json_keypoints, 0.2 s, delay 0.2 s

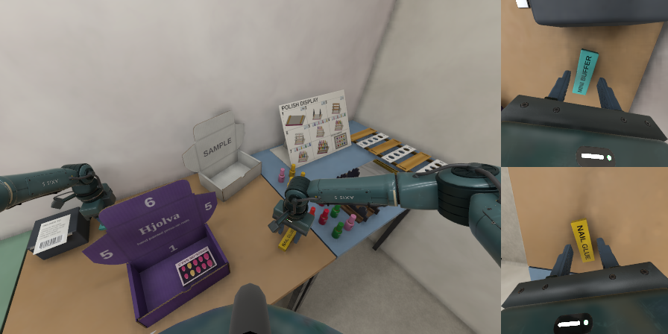R 461 -126 854, 1 0 -100, 58 82 0, 45. L 524 487 854, 0 0 -100, 96 26 0, 50. Base. Head 0 40. Camera 114 0 1434, 77 0 -64, 0 -100 0
{"right": {"points": [460.5, -125.8, 973.8, 442.3, -152.5, 853.7, 480.0, -99.0, 853.9]}, "left": {"points": [523.6, 487.7, 973.6, 557.6, 496.4, 853.6, 489.8, 477.9, 853.6]}, "base": [0.0, 0.0, 0.000], "head": [-0.002, 0.700]}

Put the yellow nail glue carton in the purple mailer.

{"right": {"points": [460.1, -127.0, 955.8, 441.8, -153.5, 835.6, 480.0, -100.3, 835.9]}, "left": {"points": [522.8, 486.2, 953.9, 556.7, 494.8, 833.9, 488.8, 476.5, 834.0]}}
